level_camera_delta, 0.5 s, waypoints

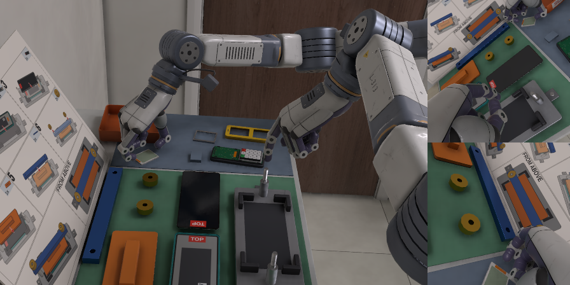R -102 637 903, 0 100 0, -71 0 -71, 32, tips 15 15 108, 16 79 109, 6 44 74, -10 40 66, -22 39 59. L 178 502 725, 19 98 0, 98 -19 -2, 0, tips 33 -78 95, 29 -110 121, 5 -40 64, -10 -38 59, -22 -38 54. Camera 1497, 3 55 83, 100 -5 0

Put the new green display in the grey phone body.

R500511501500500500501t501500501i500500500m500500499r500500500l500500500 L500500500i500500500m500500500r500500500l500500500
